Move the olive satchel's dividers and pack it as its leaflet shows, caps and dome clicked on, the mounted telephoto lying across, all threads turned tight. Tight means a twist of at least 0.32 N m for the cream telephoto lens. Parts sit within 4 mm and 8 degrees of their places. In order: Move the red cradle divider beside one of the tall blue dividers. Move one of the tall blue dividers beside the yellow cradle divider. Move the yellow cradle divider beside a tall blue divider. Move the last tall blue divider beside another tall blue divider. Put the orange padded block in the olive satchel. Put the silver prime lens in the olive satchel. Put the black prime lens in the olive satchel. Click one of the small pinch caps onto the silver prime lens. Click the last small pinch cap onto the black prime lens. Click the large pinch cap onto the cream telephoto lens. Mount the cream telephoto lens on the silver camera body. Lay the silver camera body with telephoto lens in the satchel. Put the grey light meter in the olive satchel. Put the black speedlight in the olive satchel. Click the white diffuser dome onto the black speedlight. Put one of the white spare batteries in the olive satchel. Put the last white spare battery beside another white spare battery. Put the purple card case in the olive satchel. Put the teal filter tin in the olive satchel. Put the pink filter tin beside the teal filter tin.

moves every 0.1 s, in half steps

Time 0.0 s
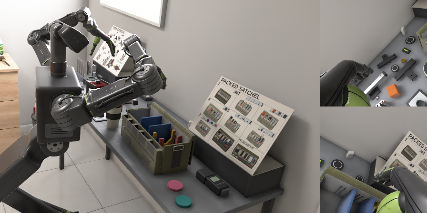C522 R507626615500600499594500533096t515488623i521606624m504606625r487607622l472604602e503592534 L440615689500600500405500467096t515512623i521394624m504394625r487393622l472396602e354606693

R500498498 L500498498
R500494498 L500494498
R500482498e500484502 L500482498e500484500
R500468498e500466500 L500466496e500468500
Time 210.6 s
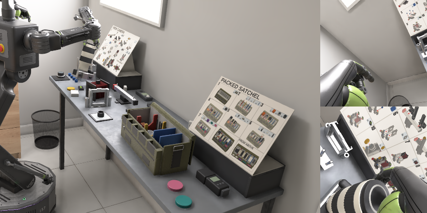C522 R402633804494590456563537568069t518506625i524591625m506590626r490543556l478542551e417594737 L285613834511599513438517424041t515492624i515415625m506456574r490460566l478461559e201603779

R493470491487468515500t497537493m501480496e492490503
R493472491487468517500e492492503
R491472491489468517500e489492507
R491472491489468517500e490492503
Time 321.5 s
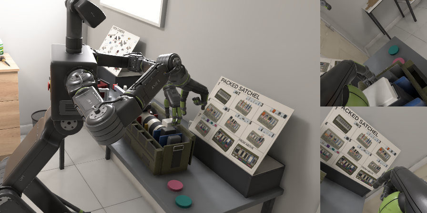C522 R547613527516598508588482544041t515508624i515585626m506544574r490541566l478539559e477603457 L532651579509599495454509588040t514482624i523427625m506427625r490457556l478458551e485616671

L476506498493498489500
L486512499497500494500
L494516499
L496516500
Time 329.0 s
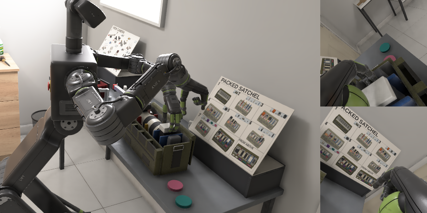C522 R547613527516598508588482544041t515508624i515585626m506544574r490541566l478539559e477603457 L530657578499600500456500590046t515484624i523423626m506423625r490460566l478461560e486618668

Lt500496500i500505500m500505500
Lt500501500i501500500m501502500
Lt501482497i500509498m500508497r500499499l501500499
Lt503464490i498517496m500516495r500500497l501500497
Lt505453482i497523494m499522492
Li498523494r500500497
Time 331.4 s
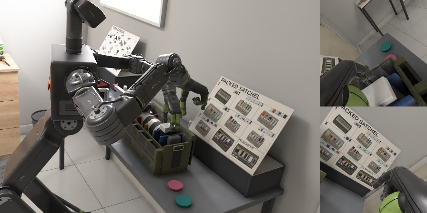C522 R547613527516598508588482544041t515508624i515585626m506544574r490541566l478539559e477603457 L531657578500600500455500589044t515483624i523424626m506424625r490458556l478458551e486617669

Lt500505500i500495500m500495500r500500501l500501501
Lt500508500i500492500m500491500r500500502l500502503
Lt500505500m500493500r500501506l501502505
Lt500501500i500499500m500499500r500501504l501501503
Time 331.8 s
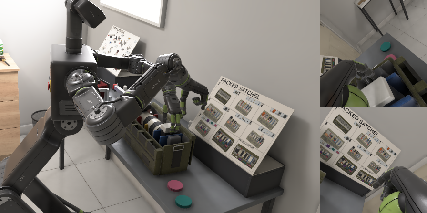C522 R547613527516598508588482544041t515508624i515585626m506544574r490541566l478539559e477603457 L531657578500600500455500589059t515489624i524416626m506416625r490459560l478460555e486618669

L498494502i500502500m500503500
L498482502i500503500r500500502l500500502
L498468502t500499500
L498458500r500500502
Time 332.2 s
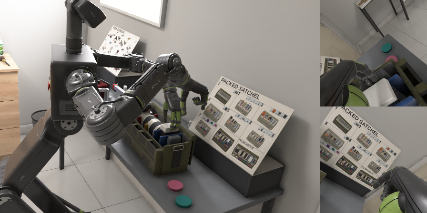C522 R547613527516598508588482544041t515508624i515585626m506544574r490541566l478539559e477603457 L531653578500600500455500589054t515488624i524419626m506419625r490459563l478460557e486616669

L498456500r500500502l500500502
L496472502r500500502
Lr500500502
Ll501500501
L498498502r500501501
hold
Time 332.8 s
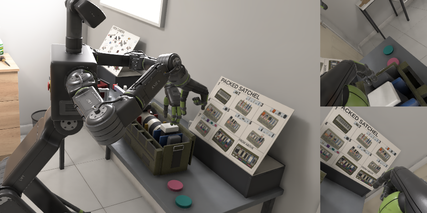C522 R547613527516598508588482544041t515508624i515585626m506544574r490541566l478539559e477603457 L531649578500600500455500589054t515488624i524419626m506419625r490460566l479460559e487613668

Lt500503501i499496501m500506498
Lt500511501i497487501m499522487
Lt500519500i494480499m499534468
Lt500520498i494481497m500528459
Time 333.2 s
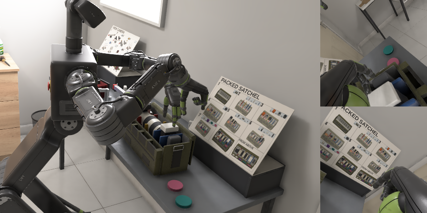C522 R547613527516598508588482544041t515508624i515585626m506544574r490541566l478539559e477603457 L531649578500600500455500589062t515502625i519402626m505448603r490460566l479460559e487613668

Lt500514498i495488497m501515468l500501500
Lm501505484
Lm500502493
Lm500500495
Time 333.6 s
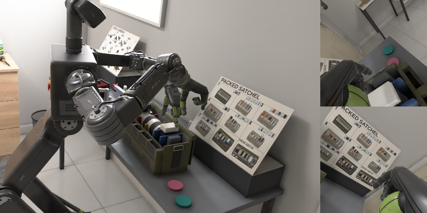C522 R547613527516598508588482544041t515508624i515585626m506544574r490541566l478539559e477603457 L531649578500600500455500589071t515512623i516394624m506457578r490460566l478461559e487613668

Lm500499496
hold
Lm500500499
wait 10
L501480512498498500500t500494501i499506501
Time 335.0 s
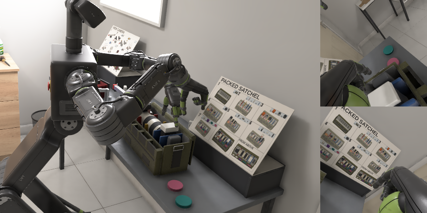C522 R547613527516598508588482544041t515508624i515585626m506544574r490541566l478539559e477603457 L531648578500600500455500589072t515512623i516394624m506456574r490460566l478461559e487613668

L506468527500494498500t500484502i499518502e495480514
L515480555500488496500t500484501e485480533
L523502580500482496500t500488500i500513500e474494550
L528516595503478494500t500490500i500510500e470510552
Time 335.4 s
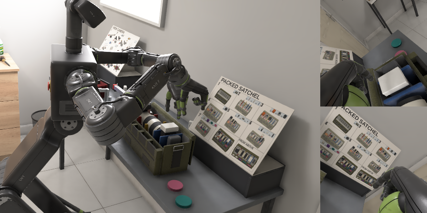C522 R547613527516598508588482544041t515508624i515585626m506544574r490541566l478539559e477603457 L535646592502600500446501584045t515494624i515413625m506456574r490460566l478461559e483610676

L530522597503478494500t500495500i501505500e466514551
L532526597504478494500t501479498i502520498m500500498r500499498l501499498
L532526595505478492500t500496500i500502500m501500500r500499500l501500500
L534526593507478493500t500495500i500506500m501500500
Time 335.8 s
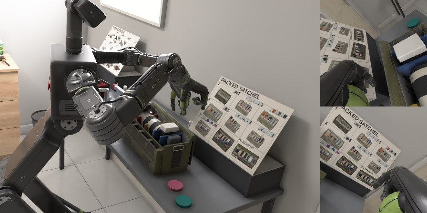C522 R547613527516598508588482544041t515508624i515585626m506544574r490541566l478539559e477602457 L543652612507600504433502574026t515482624i516425625m507456574r490459565l479461559e476613686

L534524593507478493500t500506501i499492501m500500501r500500501l500500501
L536526593509478493500t500504500
L538528592509478493500
L541526590511478493500
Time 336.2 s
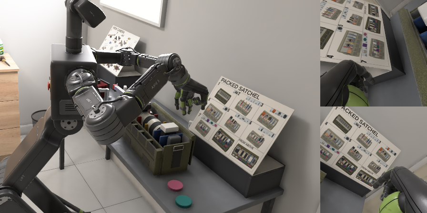C522 R547613527516598508588482544041t515508624i515585626m506544574r490541566l478539559e477603457 L552658632511599511421502562033t515487625i515420626m506456574r490459566l479461559e470616692

L541526590511480493500e493500507
L543526588511480493500
L545524588513480493500
L547526586514482495500
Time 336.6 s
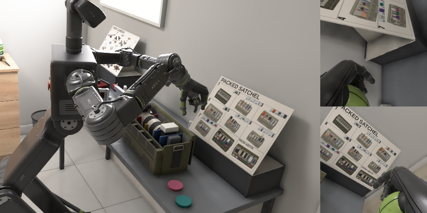C522 R547613527516598508588482544041t515508624i515585626m506544574r490541566l478539559e477603457 L563663651513597521413500550034t515487624i515420626m506456574r490459566l479461559e469617693

L547530584514484495500
L542546574512484495500
L533562563510486495500
L517570536506492497500
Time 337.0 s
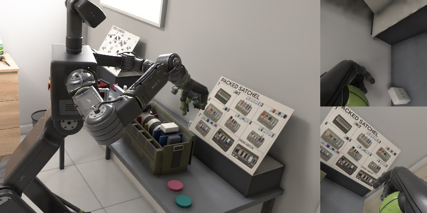C522 R547613527516598508588482544041t515508624i515585626m506544574r490541566l478539559e477603457 L572675667512595530408499540034t515487624i515420626m506456574r490459566l479461559e472620689

L505568514
L498542500502500498500
hold
L498498500
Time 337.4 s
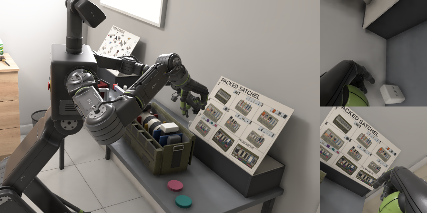C522 R547613527516598508588482544041t515508624i515585626m506544574r490541566l478539559e477603457 L572682667513594531408499540034t515487624i515420626m506456574r490459566l479461559e472625687

hold
L498502500
R498498502 L498516498500500498500e502502496
L496532498
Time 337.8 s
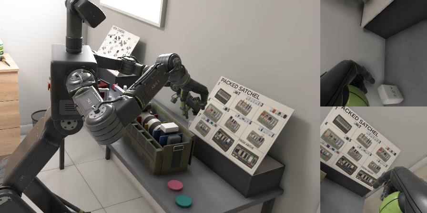C522 R547613527516598508588482544041t515508624i515585626m506544574r490541566l478539559e477603457 L573685667513594532408500539034t515487624i515420626m506456574r490459566l479461559e473625687

L496534500
L498528500
L498514500
hold
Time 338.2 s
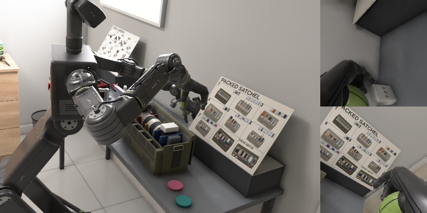C522 R547613527516598508588482544041t515508624i515585626m506544574r490541566l478539559e477603457 L573690666513594531408500540034t515487624i515420626m506456574r490459566l479461559e473628685

hold
Lt500494500i500505500
hold
Lt500494500i500505500
L498498502t500496500i500506500
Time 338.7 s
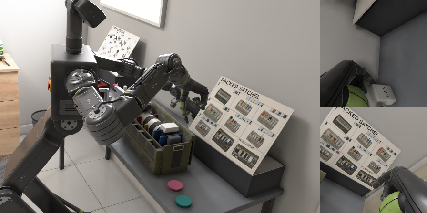C522 R547613527516598508588482544041t515508624i515585626m506544574r490541566l478539559e477603457 L572690666513594531408500539026t515482624i515424626m506456574r490459566l479461559e473628685

Lt500496500i500506500
Lt500496500i500506500
Lt500496500
Lt500496499i501506499
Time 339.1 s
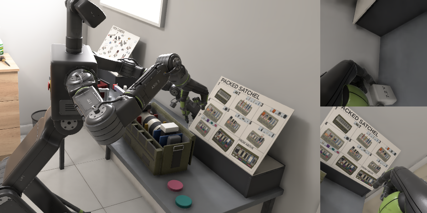C522 R547613527516598508588482544041t515508624i515585626m506544574r490541566l478539559e477603457 L573690666513594531408500539021t515479625i515429626m506456574r490459566l479461559e473628685

Lt500490498i501512497m500500497r500500498l500500498
Lt501484496i502518495r500500497
Lt501483496m500500497l501500497
Lt501482495i502518495m500500497r500500497
Lt501482496m500500497r500500497l501499498
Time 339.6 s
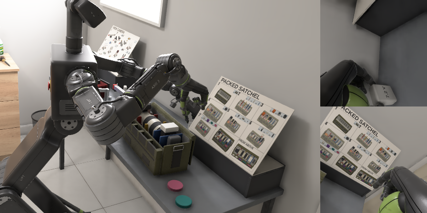C522 R547613527516598508588482544041t515508624i515585626m506544574r490541566l478539559e477603457 L573690666513594531408500539019t515478624i515430625m506456570r490460563l479461556e473628685

Lm500500497l500500498
Lm500500497r500500497l500500498
L498494502
L498472502m500500497r500499497l500499498
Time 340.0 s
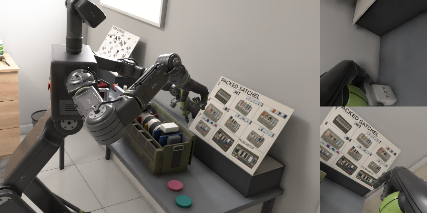C522 R547613527516598508588482544041t515508624i515585626m506544574r490541566l478539559e477603457 L573690666513594531408500540019t515478624i514430625m506456567r490460559l479460554e473628685

L498444500
L496418498m500500497r500499498l500499498
L493406493498502500500
L478410472498508500500e490456521
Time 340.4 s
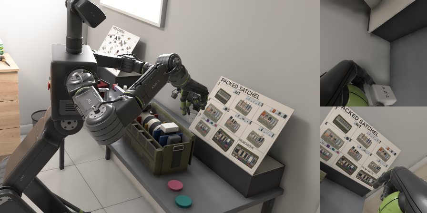C522 R547613527516598508588482544041t515508624i515585626m506544574r490541566l478539559e477603457 L572675666514594531408500540019t515478624i514430625m506456563r490459557l478459552e472622689

L460426446500516500500m500499499r500499499l500499499
L450438431500518500500
L446446425500520500500
L444450423500522502500
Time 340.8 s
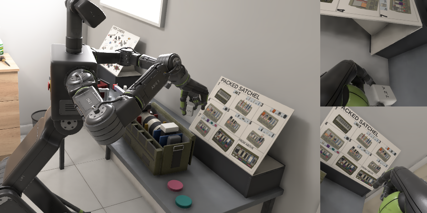C522 R547613527516598508588482544041t515508624i515585626m506544574r490541566l478539559e477603457 L562661652518594529414501551020t515478624i514430625m506455563r490458556l478458551e469615693

L444450423498522502500
L444448421498522500500
L444448421500522500500e504474498
L444448421500520502500e508468495
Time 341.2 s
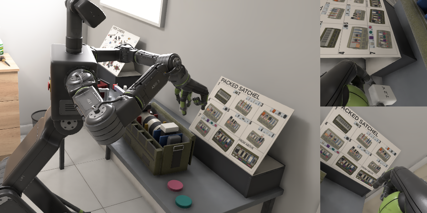C522 R547613527516598508588482544041t515508624i515585626m506544574r490541566l478539559e477603457 L551650635523594526424501565020t515478624i514430625m506455563r490458556l478458551e468611694

L444450421498520502500
L444450421498522500500
L446448423500522500500
L444448425500522502500
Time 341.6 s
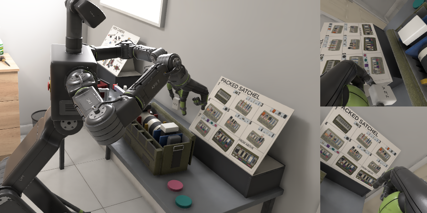C522 R547613527516598508588482544041t515508624i515585626m506544574r490541566l478539559e477603457 L539640618527594522435500576020t515478624i514430625m506455563r490458556l478458551e471605691

L444448423498522502500
L444448423498522500500
L446450425500520500500
L450454431500518500500
